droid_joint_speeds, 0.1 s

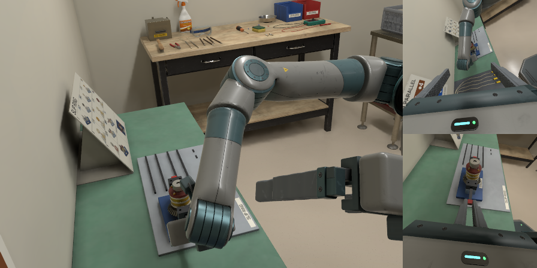R joints 104 3 -127 69 -83 105 154, 677 -192 82, -10 -72 -69, -99 13 0, 15. L joints 80 40 -34 96 110 -88 132, 616 145 388, 14 -81 -57, -91 13 -40, 128. Torso joints 660. Base. Camera 863 439 685, -30 -83 -47, -92 38 -8

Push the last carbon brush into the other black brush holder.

[0.00, 0.00, 0.00, 0.00, 0.00, 0.00, 0.00, 0.94, 0.00, 0.00, 0.00, 0.00, 0.00, 0.00, 0.00, 0.00, 0.000, 0.000, 0.000, 0.00]
